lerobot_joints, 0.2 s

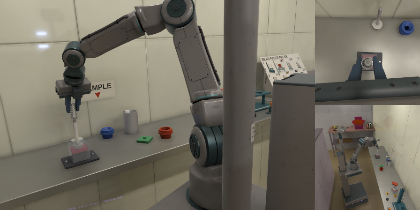R joints 32 23 65 103 -48 52 -120, 588 134 214, 46 -6 -88, -13 -99 0, 23. Torso joints 528. Base. Camera -257 528 423, 69 -69 -24, -72 -70 -6
{"j1.pos": 32.1, "j2.pos": 22.6, "j3.pos": 65.0, "j4.pos": 103.0, "j5.pos": -47.9, "j6.pos": 51.7, "j7.pos": -119.6, "grip.pos": 21, "t1.pos": 527.6, "forward.pos": 0.0, "left.pos": 0.0, "turn_left.pos": 0.0}

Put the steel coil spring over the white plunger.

{"j1.pos": 32.1, "j2.pos": 22.9, "j3.pos": 64.8, "j4.pos": 103.5, "j5.pos": -48.4, "j6.pos": 50.9, "j7.pos": -119.5, "grip.pos": 18, "t1.pos": 527.6, "forward.pos": 0.0, "left.pos": 0.0, "turn_left.pos": 0.0}
